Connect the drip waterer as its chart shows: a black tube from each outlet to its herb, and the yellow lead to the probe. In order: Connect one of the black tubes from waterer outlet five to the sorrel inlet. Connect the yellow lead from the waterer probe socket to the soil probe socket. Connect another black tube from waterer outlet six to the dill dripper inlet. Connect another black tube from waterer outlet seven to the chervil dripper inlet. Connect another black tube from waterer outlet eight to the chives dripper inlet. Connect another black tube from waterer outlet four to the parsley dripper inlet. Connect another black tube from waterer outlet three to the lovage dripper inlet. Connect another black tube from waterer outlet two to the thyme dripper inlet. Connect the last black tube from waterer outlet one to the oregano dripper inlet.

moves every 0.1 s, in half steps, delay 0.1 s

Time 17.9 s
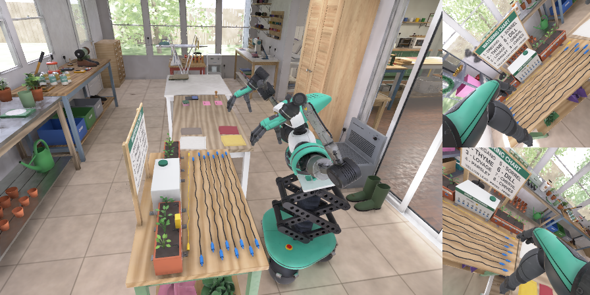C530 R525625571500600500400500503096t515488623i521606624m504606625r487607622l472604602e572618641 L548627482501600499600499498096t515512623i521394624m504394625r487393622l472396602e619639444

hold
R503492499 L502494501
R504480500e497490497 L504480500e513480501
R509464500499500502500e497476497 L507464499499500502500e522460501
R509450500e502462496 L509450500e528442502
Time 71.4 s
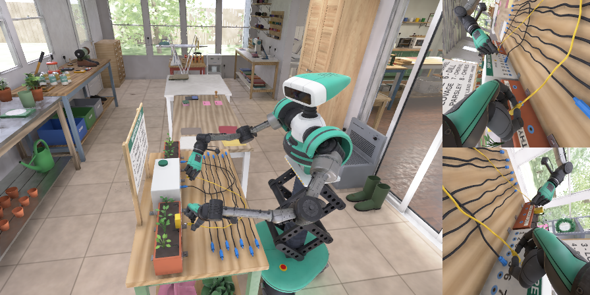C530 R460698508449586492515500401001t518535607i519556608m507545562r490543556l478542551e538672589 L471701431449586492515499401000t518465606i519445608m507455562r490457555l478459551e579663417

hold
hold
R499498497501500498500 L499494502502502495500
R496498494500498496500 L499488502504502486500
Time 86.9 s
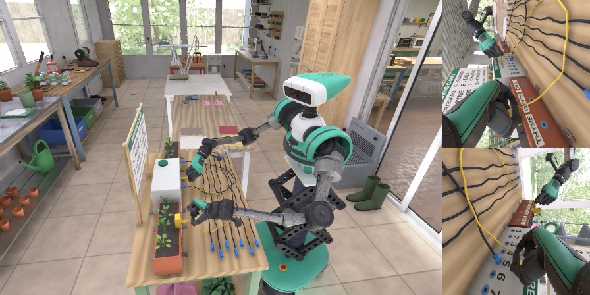C530 R458698506430571489516500401000t518540606i520550607m506545563r490543556l478542551e542678593 L472694431430570489515500401000t518464605i518442606m506456568r490460562l479460557e589666413

R490502502 L514482502t500508501m500500502r500499503l500500502
R488502501 L508480501m500500505r500500502
R487500500 L504482500r500500501
R485500500 L502488501l500500501
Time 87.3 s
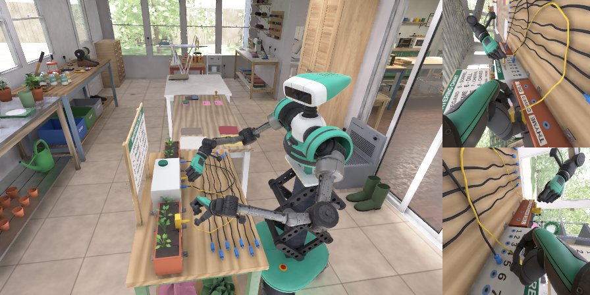C530 R458699506431571489516500401000t518540606i520550607m506545563r490543556l478542551e542678593 L475691432430570489515500401010t518471606i517435608m506457573r490460566l478460558e591665411

R483500499
R480498500
R480498500
R485500500 L496502498
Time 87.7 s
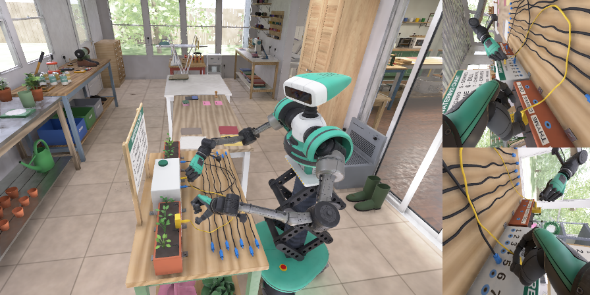C530 R456699506431571489516500401000t518540606i520550607m506545563r490543556l478542551e542677592 L475690432430570489515500401011t518471606i517435608m506456574r490460566l478460559e592664411

R487498500
hold
hold
hold
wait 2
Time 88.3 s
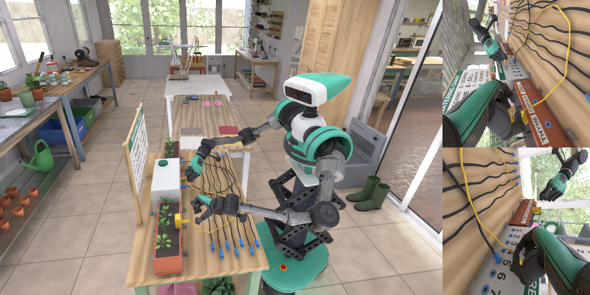C530 R456699506430571489516500401000t518540606i520550607m506545563r490543556l478542551e542677592 L475690432430570489515500401011t518471606i517435608m506456574r490460566l478460559e592664411

L494504499
hold
hold
hold
R497498503 L501506498501492498500i500499499
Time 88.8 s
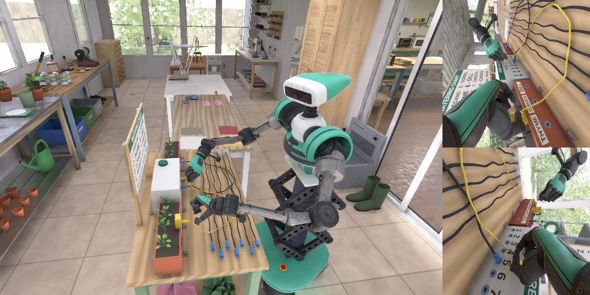C530 R456699506430571489516500401000t518540606i520550607m506545563r490543556l478542551e542677592 L475690432430570489515500401011t518471606i517435608m506456574r490460566l478460559e591664411

R507496503t502514491i503489491m500500502r500499502l500499501 L504510495501482498500
R513494506t501500497i500504498m500499504r500499503l500499503 L511516496502470496500i500499500
R515490505t500489500i498515501m500499509r500498508l501497506 L518518495502458495500
R518482504t500487502i498516502m500499505r500499505l501498507 L522520495502450495500
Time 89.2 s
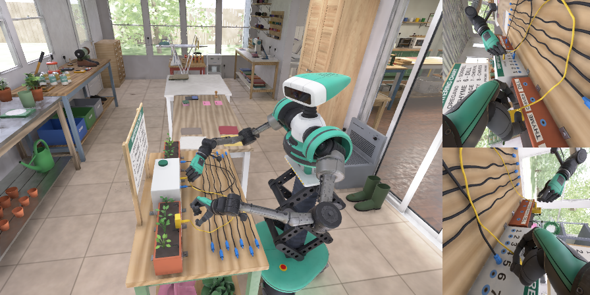C530 R458698507430571489516500401000t518540604i519552605m507544566r490542558l478541553e543678594 L476693430434572479530500405011t518471606i517434608m506456574r490460566l478460559e596663409

R516476503 L524522496502444495500
R512476503t499496500m500500504r500500502 L522524495502442495500
R508478501 L520526494502442495500
R516474503r500500502 L521526492502442495500
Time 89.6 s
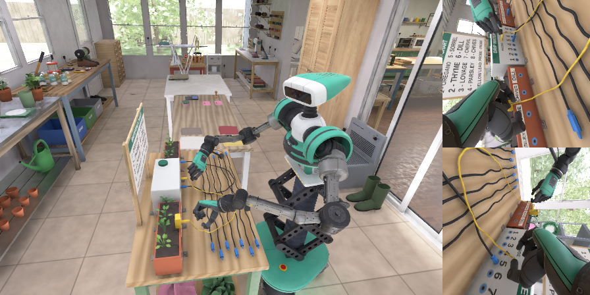C530 R461694507430571489516500401012t517528606i518566608m507543572r490541564l479539559e543677595 L481698428449575457564500423011t518472606i517434608m506456574r490460566l478460559e600664408

R529470509500502500500r500500502 L522524490504442495500
R535466534500514500500 L522522490503442497500
R534470566499526497500 L519522491502442495500
R516486600495540496500 L519524491501440494500
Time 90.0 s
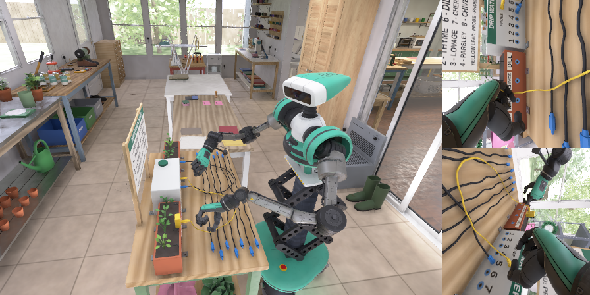C530 R466687512430571493509500400012t517528606i518566608m507544574r490541566l479539559e545678602 L487703426472577443589500455011t518472606i517434608m506456574r490460566l478460559e599672413

R497506622496552494500 L519526491501442492500
R486516632496558494500 L520526489502446495500
R483516633495560496500 L518522490502450495500
R483518633495560496500 L514518493502462495500
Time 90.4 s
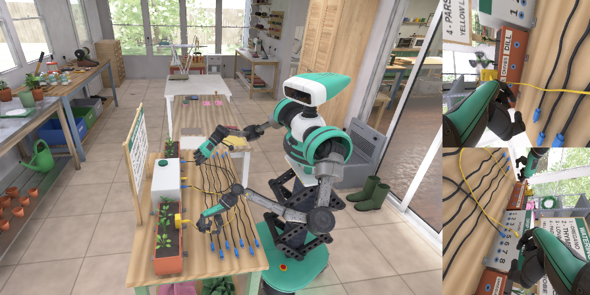C530 R466688538434573515474496404012t517528606i518566608m507544574r490541566l479539559e555681614 L491708424498579439600497492011t518472606i517434608m506456574r490460566l478460559e593679420

R485518634496560494500 L509510495500474496500
R484518636496560494500e537508526 L505508498499486497500
R483520635496560494500e532508521
R482532630495558496500e527508517 L500504500
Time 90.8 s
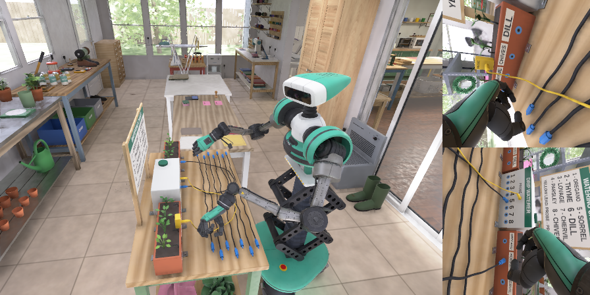C530 R464692566448577538437495423012t517528606i518566608m507544574r490541566l479539559e563682621 L493710423510579440599495509011t518472606i517434608m506456574r490460566l478460559e591680423

R482546626497556497500e525510512
R485562616498550495500 L500500500
R488570600498542495500
R490562575499532497500
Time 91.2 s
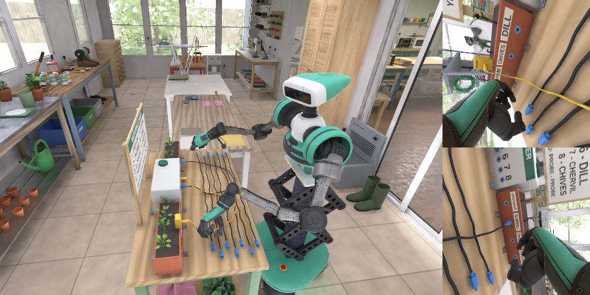C530 R462702592467579551413495451012t517528606i518566608m507544574r490541566l479539559e568684623 L493710423510579440599494509011t518472606i517434608m506456574r490460566l478460559e591680423

R493544549498522499500
R497524525500512500500
R499512506
R500504500
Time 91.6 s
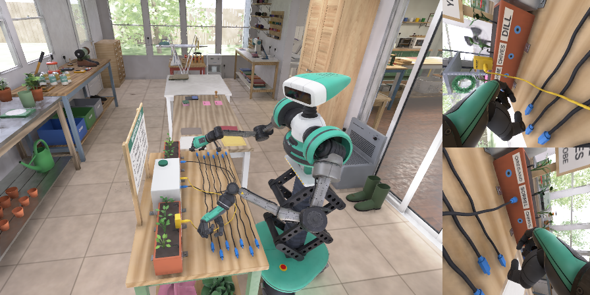C530 R461710601474580554407495463012t517528606i518566608m507544574r490541566l479539559e569686622 L493710423510579440599494509011t518472606i517434608m506456574r490460566l478460559e591680423

hold
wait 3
L503498499
L504496500
hold
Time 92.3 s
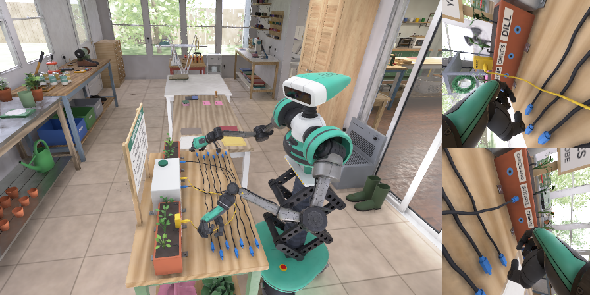C530 R461710601474580555407495463012t517528606i518566608m507544574r490541566l479539559e569686622 L494710423510579440599494509011t518472606i517434608m506456574r490460566l478460559e591680423

hold
hold
R500510509500502500500 L501510494
R499522517 L504522486500502500500
R499534522500504500500 L506534483
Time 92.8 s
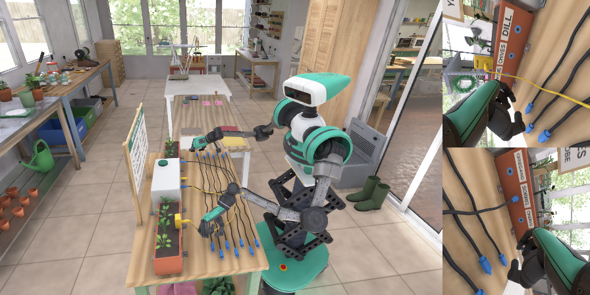C530 R461712602475580555407496464012t517528606i518566608m507544574r490541566l479539559e570686622 L494711422510579440599494509011t518472606i517434608m506456574r490460566l478460559e592680423

R498538519500504500500 L505538485500502500500
R499538513 L502536490
R500532504 L502528496
R500522500 L500522500
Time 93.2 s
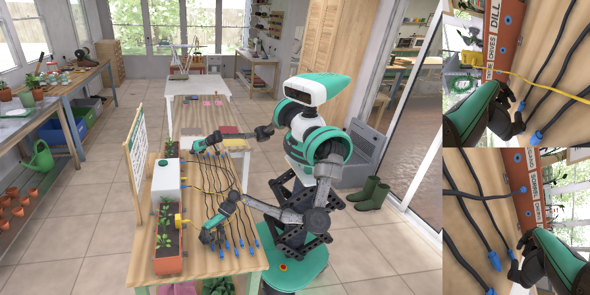C530 R461719605476580555406496466012t517528606i518566608m507544574r490541566l479539559e571687622 L495719419509579440600494508011t518472606i517434608m506456574r490460566l478460559e594682423

R500514500 L500514500
hold
Rt501499501
L500502500t499501500
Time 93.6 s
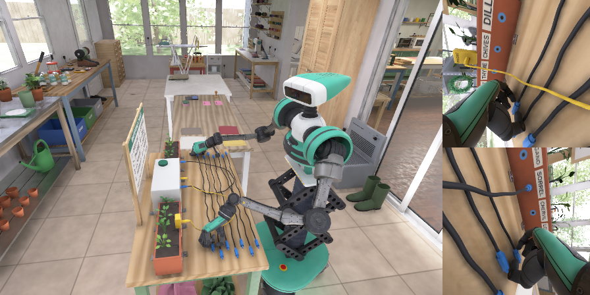C530 R461721605476580555406495466012t516528605i517566608m507544574r490541566l479539559e571687621 L495721419509579440600494508011t518472606i517434608m506456574r490460566l478460559e595682423

hold
Rt502499502i500499500
hold
hold
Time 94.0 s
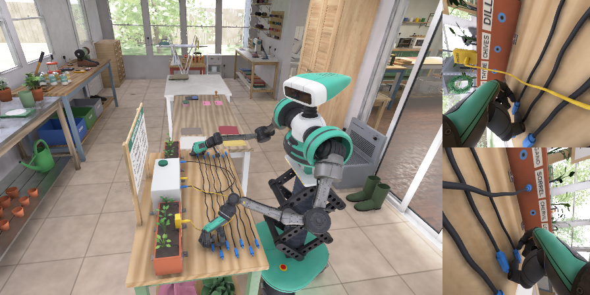C530 R461721605476580555406495466012t516528606i517566608m507544574r490541566l479539559e571687621 L495721419509579440600494508012t517472606i517434608m506456574r490460566l478460559e595682423

R504502495t502502501i500497500 L500502504501500503500t500498500i500503500
R509500491t501504501i500495500 L499502506499500506500t500495500i500505500
Rt501504500 L500502504499500508500i501505500
R504500495t501503500i501495500 L501502503499500508500t501497500i501505500
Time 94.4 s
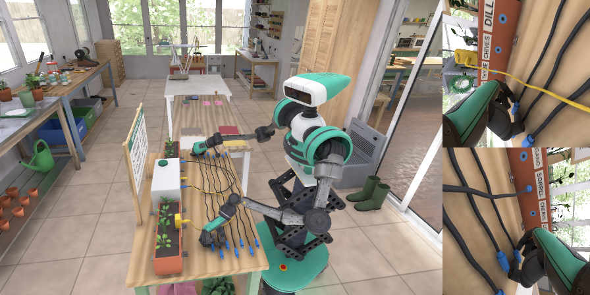C530 R462721604476580555406496466007t516531607i518562608m507544574r490541566l479539559e572688621 L495721420507580440600497508008t517470606i518437608m506456574r490460566l478460559e596682423

Rt501502500i501495500 Lt501498500i501505500
Rt501502500i501495500 Li501505500
R500502500t501500499i500497499 Lt500497500i500505500
Rt501507496i501493495m500500498r500500498l500501498 Lt501498499i500503499
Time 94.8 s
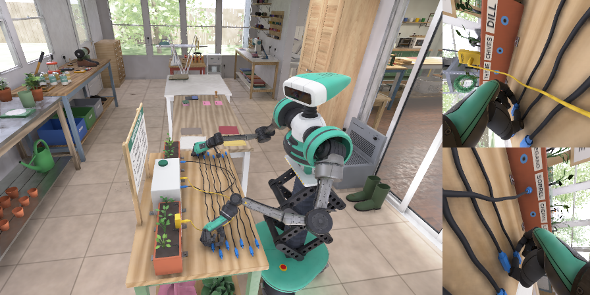C530 R462721604476580555406495466004t517533607i519559609m507544574r490541566l479539559e572688621 L495721420504580440600501508004t517468607i519441608m506456574r490460566l478460559e597683423

Rt502512493i503488492m500500497r500500497l501500497 Lt501491495i501509495m500500497r500500497l501500498
R500500500t502514493i503488492m500500497l501500497 Lt502485492i503514492
R500498500t502515492i501486492m500500497r500500497l501501498 L500498500t502484491i503515491m500500497r500500497l501499497
R503498499t503514494i496488494m500500497r500500497l500500498 L500494500m500500497r500500497
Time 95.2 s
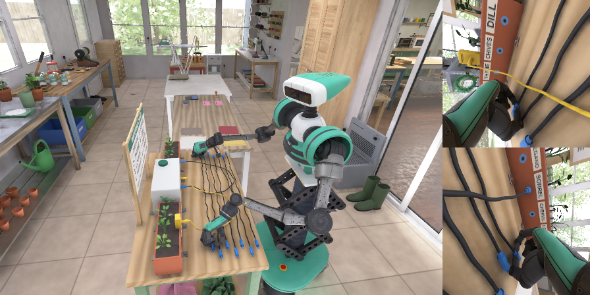C530 R462720604475580555406495466000t516535605i526556606m507544571r490541563l479539556e572688621 L495721420504580440600500508002t517467606i518442608m507456572r490460564l479460557e597683423

R504482500i497487493m500500497l500500498 L504476502t502486492i503514492m500500497r500500497l500500498
R509460500t504510496i502489494m500500497r500500497l500500498 L510458502t501490495i501510495m500500497r500500497l500500498
R523446502501502498500t502505497i501493496m500500497l500501498 L522444505499500497500t501492496i501508496m500500497r500500497l500500498e505480480
R538440504503502493500m500500497r500501497l500501498 L535440509499500493500m500500497l500499498
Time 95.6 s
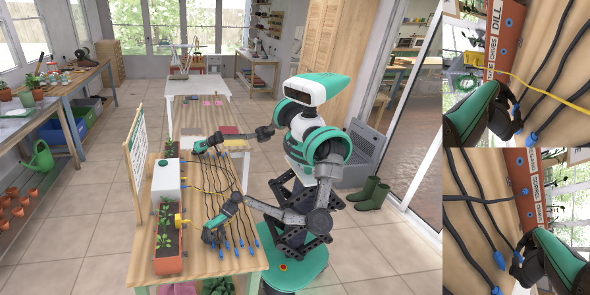C530 R463715604476580555406496466002t518534606i520557608m507544567r490541560l479540554e572686623 L496716421505579439600500508002t517467607i518442608m507456568r490460560l479460554e597681421

R562438508510504483500t501507497m500500497l500501498 L558436513497500479500m500500497r500499497l500499498
R585440512516508474500t501508495i502491495m500501498 L580438517496498465500t501490495i502510495m500500497l500499498
R601448515520510472500t501510495i502490495m500501498r499501498l500501499 L596444517494498460500t501488494i502511494m500499498l500499498
R611458517520510470500t501512494i503489494 L606456518495498458500t502487493i503513493m500499498r500499499
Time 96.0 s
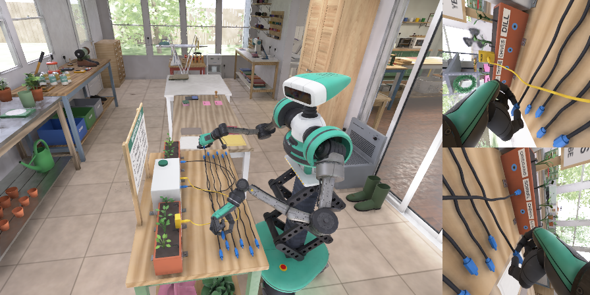C530 R478703605488578562405509470002t519534606i518558608m507544563r490541557l478541551e574683629 L510703423517576437598484508002t517467607i518442608m507456564r490459557l478458552e599676416

R617470518521510468500t501513493i503487492r499501499 L612470520495498458500t502485492i503514492
R619480519519510467500t501514492i501486491r500501499 L611480522495498458500t502484491i503515491r499498499e512468475
R615490517519510469500 L605488521494498460500e502412446
R608496514517510473500 L599494519495498463500e494370436
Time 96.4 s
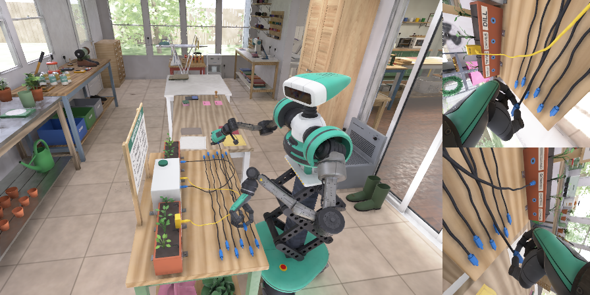C530 R502697609507569572408532478002t518534606i519557608m507545563r490543556l478542551e579679635 L533697428537566434590458509003t518467607i519443608m507455563r490458556l478458551e601667409

R573498485508498482500 L566498519497508472500e491394456
R529498445497480492500 L516498527504524486500e491452485
R485496407487464505500 L464498536509538500500e485490500
R453496386479454512500t501513493i501487492 L430498538513548510500e487506505
